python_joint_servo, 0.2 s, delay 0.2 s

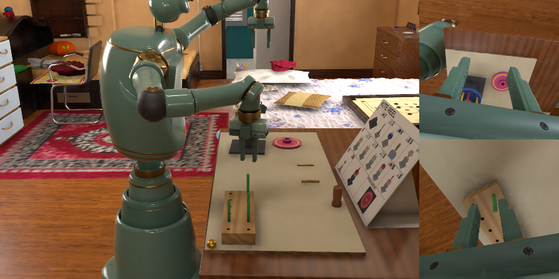R joints 72 81 -65 115 122 -110 -7, 400 -415 161, 0 0 -100, 96 -26 0, 26. L joints 132 59 -100 96 160 -136 -7, 462 344 374, 1 0 -100, 99 -11 1, 52. Torso joints 311. Base. Camera 382 -1775 730, -7 93 -35, 100 6 -3
right.servo_j([1.253, 1.420, -1.135, 2.003, 2.128, -1.925, -0.114])
right.gripper.move(0.026)
left.servo_j([2.297, 1.023, -1.741, 1.668, 2.796, -2.368, -0.129])
left.gripper.move(0.052)
torso.move(0.311)
base.move(0.000, 0.000, 0.000)

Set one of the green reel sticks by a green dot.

right.servo_j([1.202, 1.464, -1.140, 1.953, 2.073, -1.839, -0.245])
